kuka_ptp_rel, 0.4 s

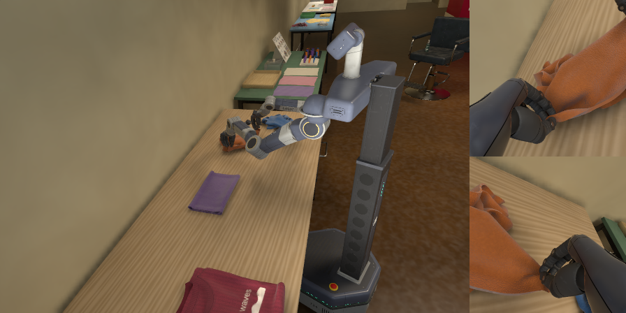R joints 22 52 -57 65 16 -68 44, 665 -170 898, 3 0 -100, 98 -21 3, 0, tips 16 45 122, 21 54 125, 4 55 125, -12 50 122, -27 52 109. L joints 10 60 -58 44 47 -49 2, 696 57 878, 3 -1 -100, -90 43 -3, 0, tips 16 -41 122, 21 -56 125, 4 -55 125, -12 -52 122, -28 -54 109. Torso joints 621. Base. Camera -381 1224 1801, 57 -63 -54, -77 -63 -9

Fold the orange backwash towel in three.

R: PTP_REL {A1 0.46, A2 1.72, A3 0.91, A4 2.46, A5 0.67, A6 -1.64, A7 -1.75}
R: GRIP(0.2)
L: PTP_REL {A1 3.00, A2 2.45, A3 -1.26, A4 7.44, A5 -3.02, A6 -4.74, A7 8.45}
L: SET_thumb({thumb_x -0.3, thumb_y -1.0, thumb_z -0.6})
L: SET_index({index_x -0.4, index_y 1.4, index_z -0.6})
L: SET_middle({middle_x 0.7, middle_y 1.5, middle_z -0.6})
L: SET_little({little_x 0.1, little_y 1.0, little_z 0.0})
